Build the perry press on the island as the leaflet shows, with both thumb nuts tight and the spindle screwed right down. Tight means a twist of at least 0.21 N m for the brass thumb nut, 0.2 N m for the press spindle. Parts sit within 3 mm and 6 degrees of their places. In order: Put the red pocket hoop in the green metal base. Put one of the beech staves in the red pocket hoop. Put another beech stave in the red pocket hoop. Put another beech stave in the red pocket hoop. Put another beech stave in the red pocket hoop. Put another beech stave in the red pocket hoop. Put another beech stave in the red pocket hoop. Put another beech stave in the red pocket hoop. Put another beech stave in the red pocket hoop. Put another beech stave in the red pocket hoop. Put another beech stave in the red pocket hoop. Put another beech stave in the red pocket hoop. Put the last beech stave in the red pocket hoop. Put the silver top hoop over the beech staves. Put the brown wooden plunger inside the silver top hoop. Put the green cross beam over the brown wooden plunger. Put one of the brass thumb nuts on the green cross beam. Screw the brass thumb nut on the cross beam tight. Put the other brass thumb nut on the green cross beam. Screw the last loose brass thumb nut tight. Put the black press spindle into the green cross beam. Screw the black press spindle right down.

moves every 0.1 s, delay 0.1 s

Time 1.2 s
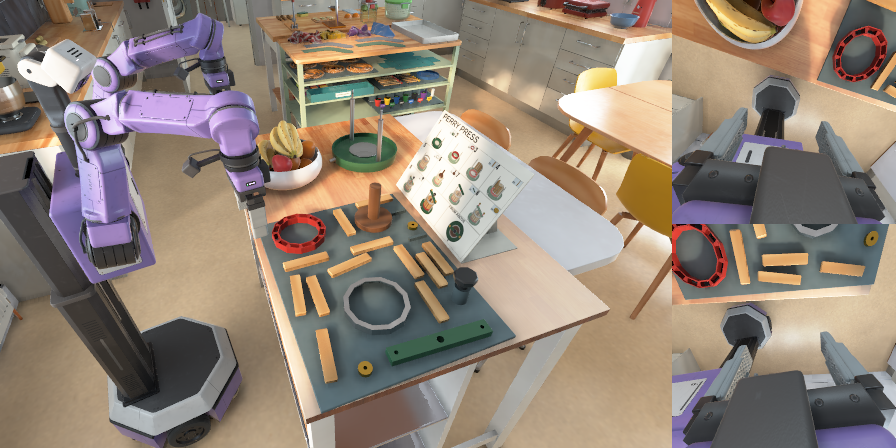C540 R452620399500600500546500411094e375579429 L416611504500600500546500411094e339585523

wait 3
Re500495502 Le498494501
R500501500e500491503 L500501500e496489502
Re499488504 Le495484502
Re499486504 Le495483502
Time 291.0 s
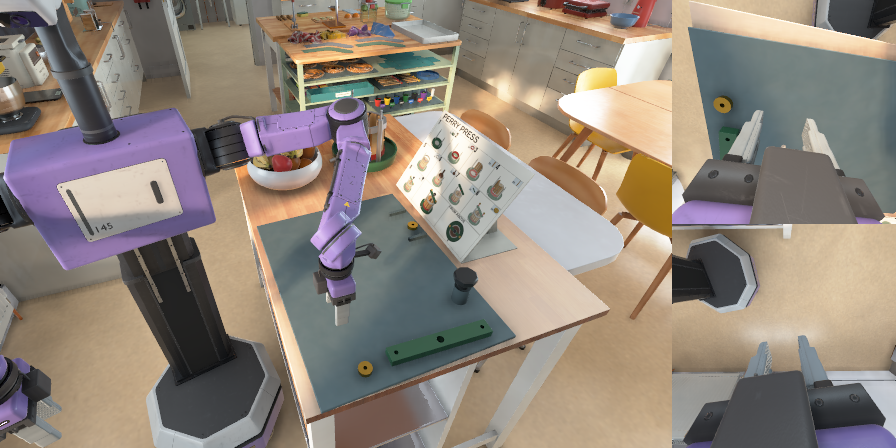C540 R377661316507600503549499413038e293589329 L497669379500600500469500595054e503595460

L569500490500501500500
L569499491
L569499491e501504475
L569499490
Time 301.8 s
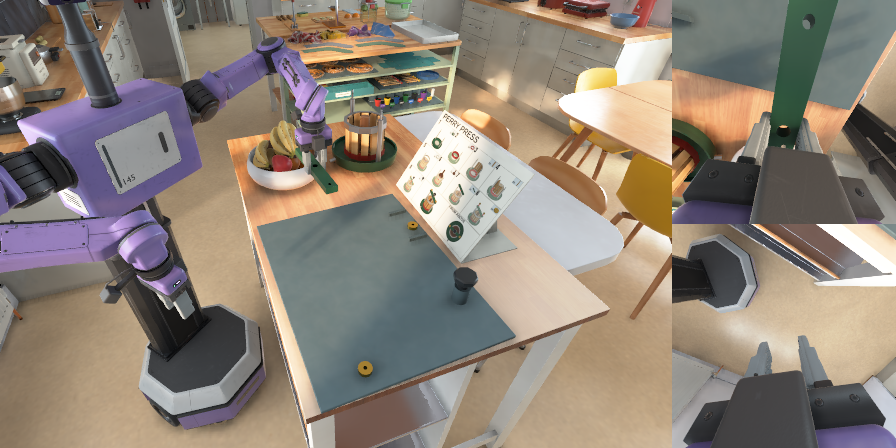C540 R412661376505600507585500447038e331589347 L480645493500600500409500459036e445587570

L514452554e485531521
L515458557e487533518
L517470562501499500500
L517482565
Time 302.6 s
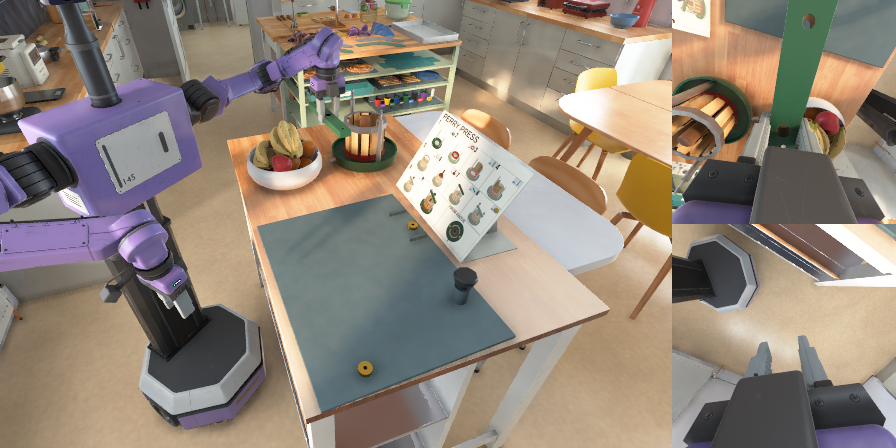C540 R412661376505600507585500447038e331589347 L490625533499600500409499459036e434608582

L517498566501499500500e483499510
L517498567e486498508
L517498568e490497506
L517499569e493496504
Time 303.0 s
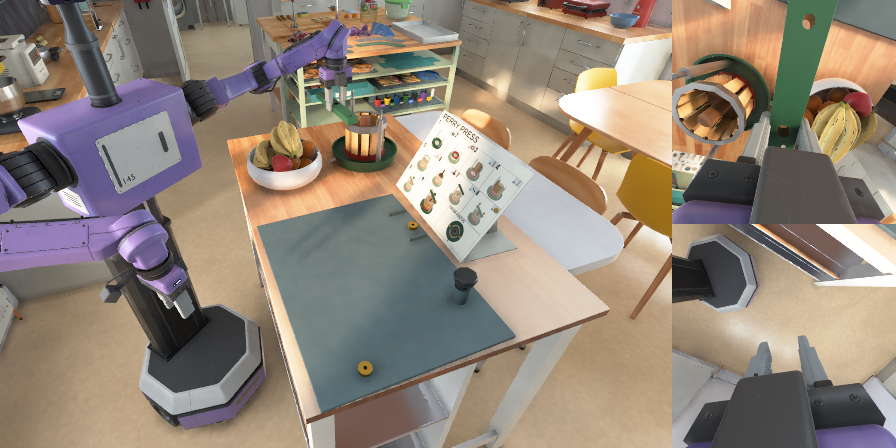C540 R412661376505600507585500447038e331589347 L496625555499600500409499458036e428608586

L516499568e497495502
L516498567500499499500e501494501
L513498558e504494498
L511499547
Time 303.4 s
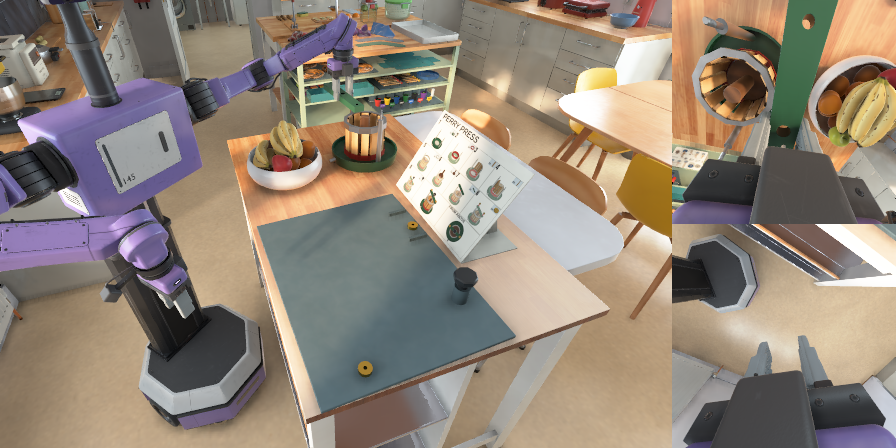C540 R412661376505600506585500447038e331589347 L502625578499600500409499458036e427607586

L507502529
L504505515
L501504505
L500502501501500500500
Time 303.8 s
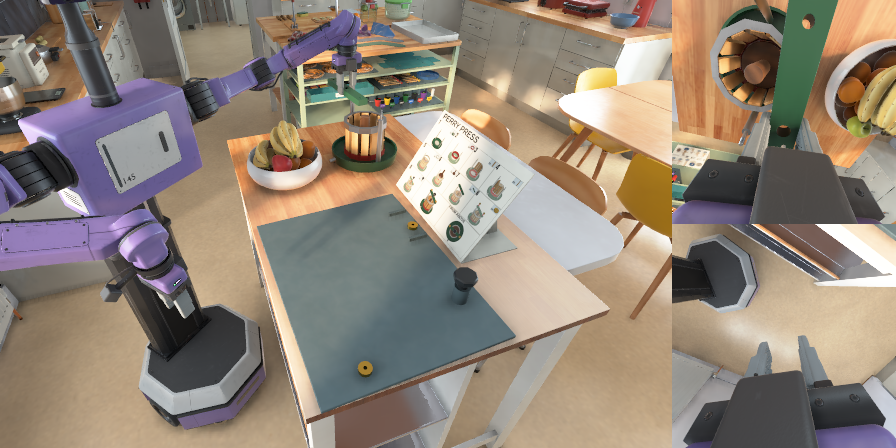C540 R412661376505600506585500447038e331589347 L505626590500600499410500457036e429606585

hold
hold
L506498499
L516499498
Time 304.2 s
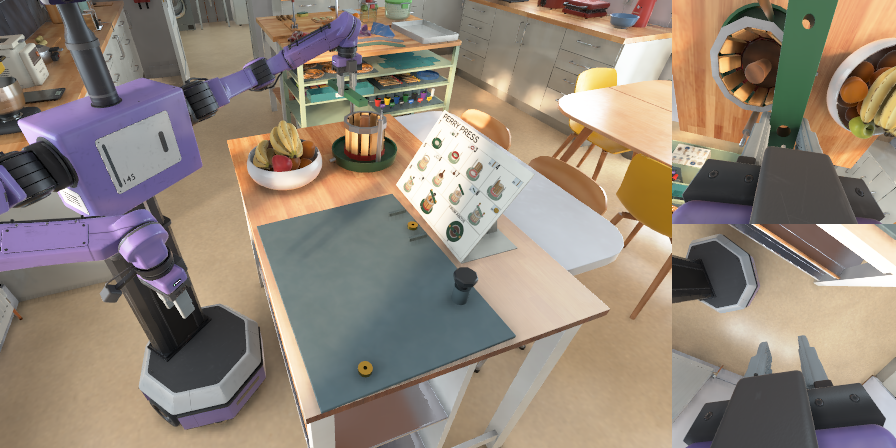C540 R412661376505600506585500447038e331589347 L505627590500600500410500457036e429606585

L532499495
L544500493
L544501492
L535503494
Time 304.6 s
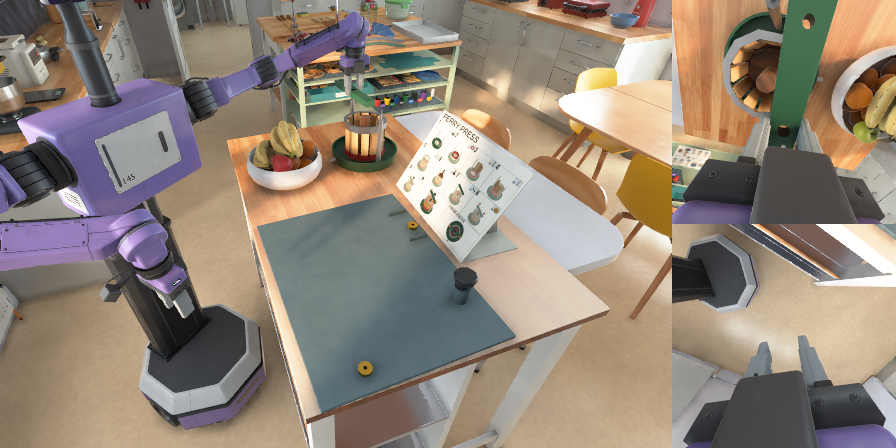C540 R411661376505600506585499447038e331589347 L513627590499600499410499457036e436602581

L520504496
L508503498501500499500
hold
hold
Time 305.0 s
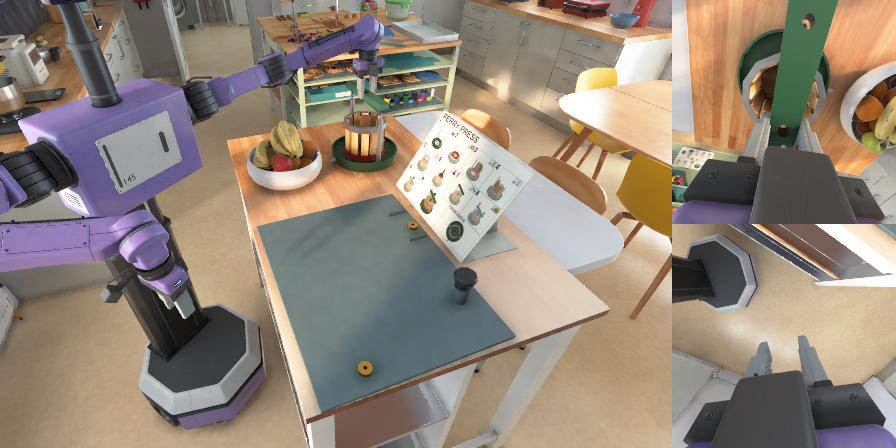C540 R412661376504600507585500447038e331589347 L523629588499600500410499457036e444598574

hold
hold
hold
L500499500
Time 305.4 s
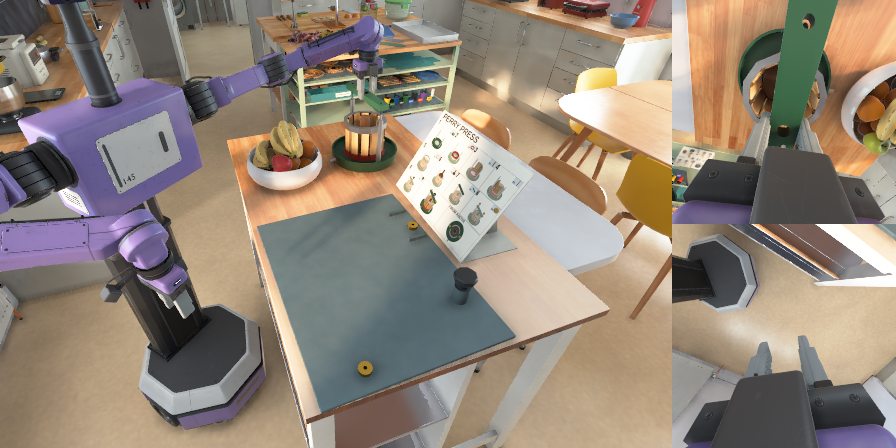C540 R412661376504600506585500447038e331589347 L523629588500600500410500457036e444599574

L500500500
L500502499
L500504499
L499505499
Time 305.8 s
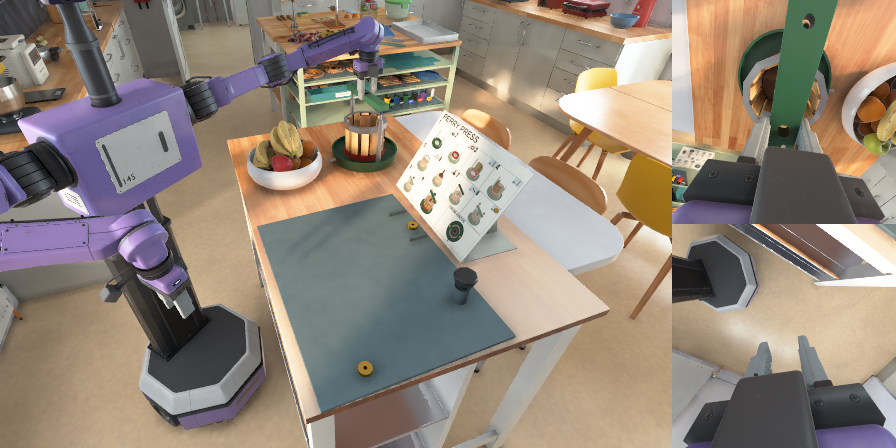C540 R412661376505600506585500447038e331589347 L523630588500600500410500457036e444599574

L499506500
L499506500
L499505500
L499505499
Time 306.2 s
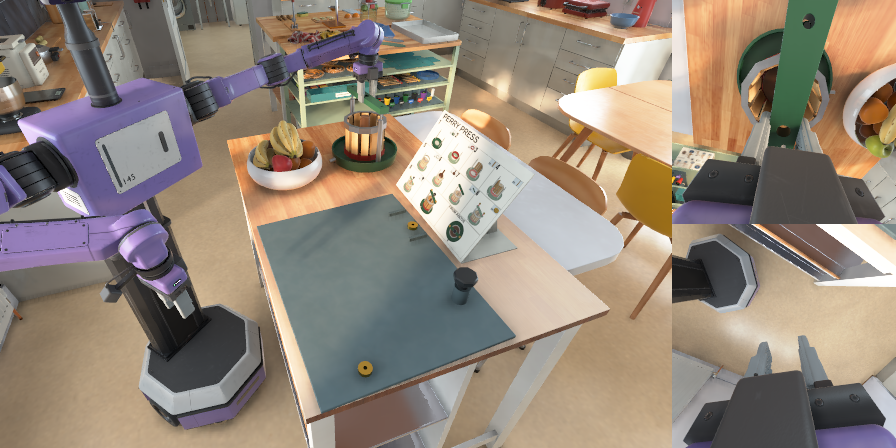C540 R412661376504600506585500447038e331589347 L523633588500600500410500457036e443599574

L499505499
L499505499
L499505500
L500498500
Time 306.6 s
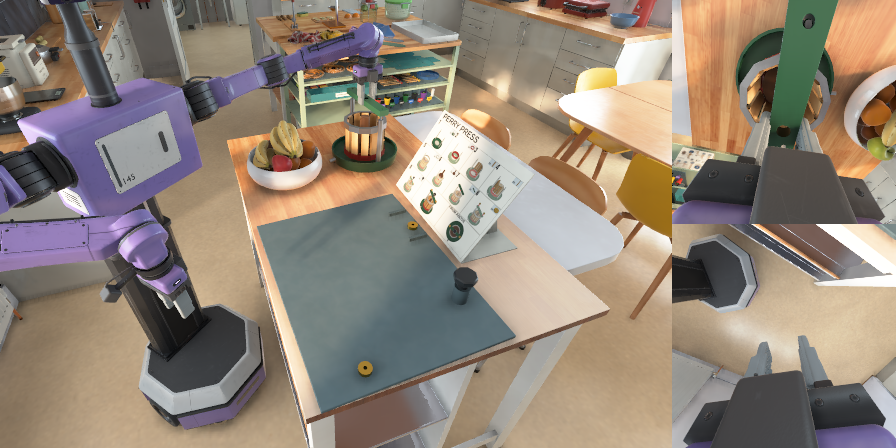C540 R411661376505600506585500447038e331589347 L523634588500600501410500457036e443600575

L500498500
hold
hold
hold
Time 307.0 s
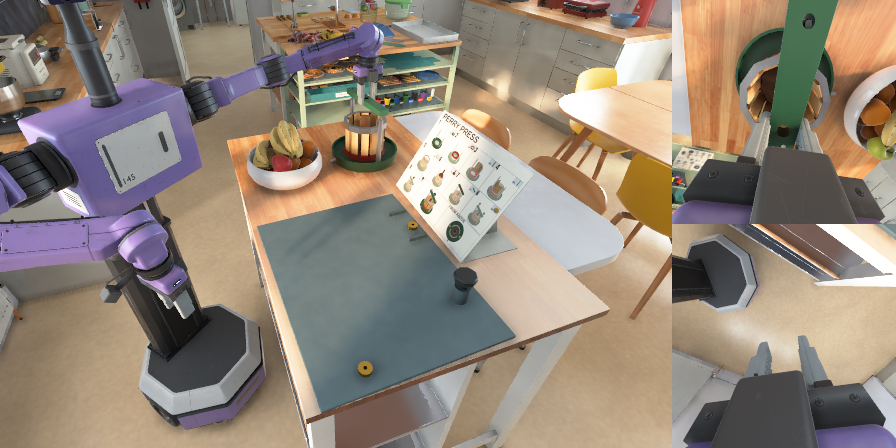C540 R412661376504600506585500447038e331589347 L523634588499600500410500457036e443600575

hold
L499494500
L499489500
L499482500
L498478499
